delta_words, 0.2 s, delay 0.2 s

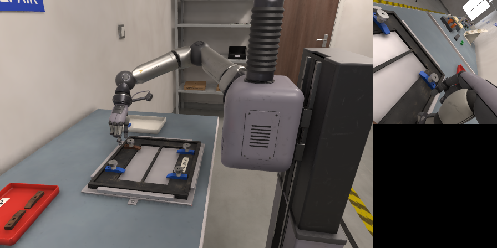R -214 382 760, 0 100 -1, -17 -1 -99, 22, tips 12 15 104, 12 63 105, 5 36 62, -9 33 55. Base. Camera 458, 0 40 92, 100 0 0

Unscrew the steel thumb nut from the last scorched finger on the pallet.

R right 11 down 10 away 58 cw 7 open 1t500500500i500500500m500500500r500500500
